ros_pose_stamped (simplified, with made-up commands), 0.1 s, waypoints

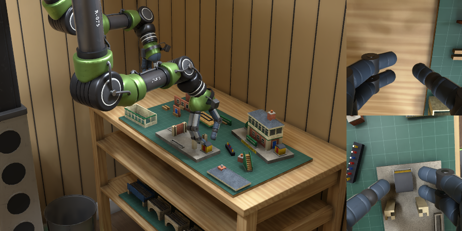R 473 -182 71, -5 -28 -96, -100 1 5, 31, tips 0 -25 145, 12 24 147, -12 23 146. L 574 269 92, 0 0 -100, -7 -100 0, 18, tips 0 18 145, 12 -17 147, -12 -17 147. Base. Camera -471 -1318 862, 53 73 -44, 81 -59 -1
right_pose: {position: {x: 0.4731, y: -0.1816, z: 0.0707}, orientation: {x: 0.699, y: -0.701, z: 0.082, w: 0.117}}
right_gripper: {position: 0.0312}
right_thumb: {thumb_x: 0.0000, thumb_y: -0.0249, thumb_z: 0.1449}
right_index: {index_x: 0.0115, index_y: 0.0238, index_z: 0.1467}
right_middle: {middle_x: -0.0115, middle_y: 0.0230, middle_z: 0.1463}
left_pose: {position: {x: 0.5744, y: 0.2687, z: 0.0917}, orientation: {x: 0.999, y: -0.036, z: -0.001, w: 0.000}}
left_gripper: {position: 0.0176}
left_thumb: {thumb_x: 0.0000, thumb_y: 0.0179, thumb_z: 0.1453}
left_index: {index_x: 0.0115, index_y: -0.0168, index_z: 0.1465}
left_middle: {middle_x: -0.0115, middle_y: -0.0168, middle_z: 0.1466}
base: {forward: 0.0000, left: 0.0000, turn_left: 0.000}

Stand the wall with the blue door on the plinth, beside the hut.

right_pose: {position: {x: 0.4728, y: -0.1815, z: 0.0857}, orientation: {x: 0.699, y: -0.701, z: 0.079, w: 0.116}}
right_gripper: {position: 0.0321}
right_thumb: {thumb_x: 0.0000, thumb_y: -0.0251, thumb_z: 0.1449}
right_index: {index_x: 0.0115, index_y: 0.0246, index_z: 0.1469}
right_middle: {middle_x: -0.0115, middle_y: 0.0236, middle_z: 0.1465}
left_pose: {position: {x: 0.5742, y: 0.2682, z: 0.0918}, orientation: {x: 0.999, y: -0.039, z: -0.001, w: -0.002}}
left_gripper: {position: 0.0174}
left_thumb: {thumb_x: 0.0000, thumb_y: 0.0172, thumb_z: 0.1452}
left_index: {index_x: 0.0115, index_y: -0.0164, index_z: 0.1465}
left_middle: {middle_x: -0.0115, middle_y: -0.0165, middle_z: 0.1466}
base: {forward: -0.0006, left: 0.0000, turn_left: 0.000}
